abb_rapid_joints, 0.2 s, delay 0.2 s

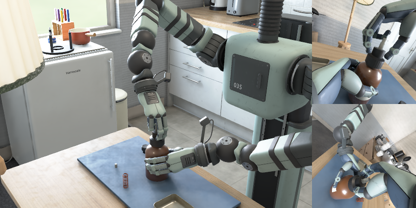R joints 134 24 46 104 16 -25 -68, 479 -20 951, -1 1 -100, 29 96 1, 31, tips 12 17 104, 20 62 105, 5 61 105, -8 34 55. L joints 88 40 53 123 -29 40 -28, 478 -21 873, 17 -92 -35, -98 -19 0, 60, tips 13 -5 105, 18 -78 105, 3 -78 106, -10 -77 102. Torso joints 644. Base. Camera 1004 659 1417, -56 -73 -40, -79 61 0
T_ROB_R: MoveAbsJ [134.1,24.0,45.8,104.4,15.5,-25.3,-67.8], vmax, fine, tool0;
T_ROB_R: g_MoveTo 31.3;
T_ROB_R: Set_thumb [12.5,17.5,104.2];
T_ROB_R: Set_index [19.6,61.7,105.1];
T_ROB_R: Set_middle [5.3,61.1,105.0];
T_ROB_R: Set_ring [-8.2,33.6,54.7];
T_ROB_L: MoveAbsJ [87.5,39.9,53.3,123.1,-29.3,39.7,-27.6], vmax, fine, tool0;
T_ROB_L: g_MoveTo 60.0;
T_ROB_L: Set_thumb [12.9,-5.1,104.8];
T_ROB_L: Set_index [17.6,-77.7,105.0];
T_ROB_L: Set_middle [3.3,-77.8,105.6];
T_ROB_L: Set_ring [-10.2,-77.4,102.0];
Set_torso [644.4];
Set_base [0.0,0.0,0.0];

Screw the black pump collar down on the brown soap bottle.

T_ROB_R: MoveAbsJ [126.5,10.9,39.0,78.7,0.4,-68.5,-104.9], vmax, fine, tool0;
T_ROB_R: g_MoveTo 31.9;
T_ROB_R: Set_thumb [12.6,17.3,104.2];
T_ROB_R: Set_index [19.6,61.8,105.1];
T_ROB_R: Set_middle [5.3,61.7,105.0];
T_ROB_R: Set_ring [-8.2,33.5,54.9];
T_ROB_L: MoveAbsJ [87.5,39.9,53.3,123.1,-29.2,39.6,-27.4], vmax, fine, tool0;
T_ROB_L: g_MoveTo 45.4;
T_ROB_L: Set_thumb [14.0,-37.7,99.5];
T_ROB_L: Set_index [16.1,-61.7,105.0];
T_ROB_L: Set_middle [3.3,-67.3,104.4];
T_ROB_L: Set_ring [-10.0,-72.4,102.2];
Set_base [0.0,-0.2,0.0];
